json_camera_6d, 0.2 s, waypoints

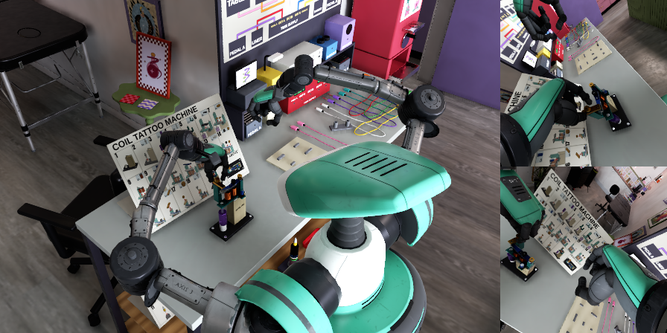R 41 -124 1310, 1 77 64, -85 -33 41, 7, tips 17 31 106, 18 63 108, 7 44 74, -10 40 66, -22 39 60. L -94 31 1273, 5 75 65, -59 55 -59, 0, tips 3 -36 125, 27 -58 125, 6 -44 72, -9 -40 65, -22 -39 58. Base. Camera 1950, 0 -76 -65
{"right": {"position": [0.041, -0.124, 1.310], "rotation": [-0.525, 0.550, -0.650, -0.851, -0.333, 0.406], "gripper": 0.007, "thumb": [0.017, 0.031, 0.106], "index": [0.018, 0.063, 0.108], "middle": [0.007, 0.044, 0.074], "ring": [-0.010, 0.040, 0.066], "little": [-0.022, 0.039, 0.060]}, "left": {"position": [-0.094, 0.031, 1.273], "rotation": [0.809, 0.354, -0.470, -0.586, 0.553, -0.592], "gripper": 0.000, "thumb": [0.003, -0.036, 0.125], "index": [0.027, -0.058, 0.125], "middle": [0.006, -0.044, 0.072], "ring": [-0.009, -0.040, 0.065], "little": [-0.022, -0.039, 0.058]}, "base": [0.000, 0.000, 0.000]}

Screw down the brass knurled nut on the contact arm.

{"right": {"position": [0.041, -0.124, 1.309], "rotation": [-0.525, 0.550, -0.649, -0.851, -0.333, 0.406], "gripper": 0.007, "thumb": [0.017, 0.031, 0.107], "index": [0.018, 0.063, 0.108], "middle": [0.007, 0.044, 0.074], "ring": [-0.010, 0.041, 0.065], "little": [-0.021, 0.039, 0.059]}, "left": {"position": [-0.094, 0.031, 1.273], "rotation": [0.809, 0.354, -0.470, -0.586, 0.553, -0.592], "gripper": 0.009, "thumb": [0.014, -0.029, 0.125], "index": [0.017, -0.063, 0.125], "middle": [0.006, -0.044, 0.072], "ring": [-0.009, -0.040, 0.064], "little": [-0.021, -0.039, 0.058]}, "base": [0.000, 0.001, 0.000]}
